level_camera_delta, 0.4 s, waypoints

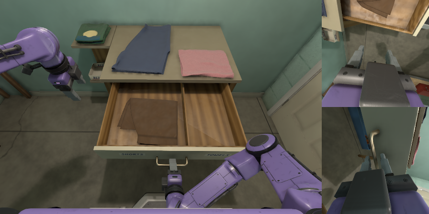R 50 689 178, 0 53 85, 1 -85 53, 31. L -312 442 391, 0 99 14, -1 14 -99, 66. Base. Head 0 55. Camera 1404, 0 82 57, 100 0 0

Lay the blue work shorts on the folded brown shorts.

R500488482 L500500500 B500500500
